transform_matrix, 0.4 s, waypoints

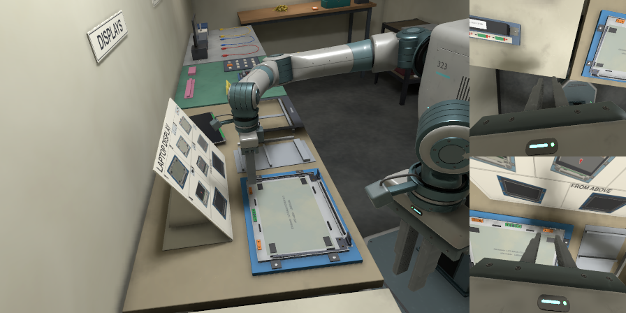R 674 -135 77, 0 0 -100, -22 -98 0, 37. L 563 368 188, 0 -1 -100, 8 -100 1, 22. Base. Camera 875 619 660, -17 -82 -55, -96 27 -11
right matrix: 0.976 -0.216 0.004 0.674 -0.216 -0.976 -0.002 -0.135 0.004 0.001 -1.000 0.077; gripper: 0.037
left matrix: 0.997 0.082 0.001 0.563 0.082 -0.997 -0.007 0.368 0.000 0.007 -1.000 0.188; gripper: 0.022
base: 0.000 0.000 0.000

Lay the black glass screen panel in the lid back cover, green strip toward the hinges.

right matrix: 0.976 -0.216 0.004 0.674 -0.216 -0.976 -0.001 -0.136 0.004 0.000 -1.000 0.077
left matrix: 0.997 0.082 0.001 0.563 0.082 -0.997 -0.006 0.368 0.000 0.006 -1.000 0.189
base: 0.013 -0.053 -0.043
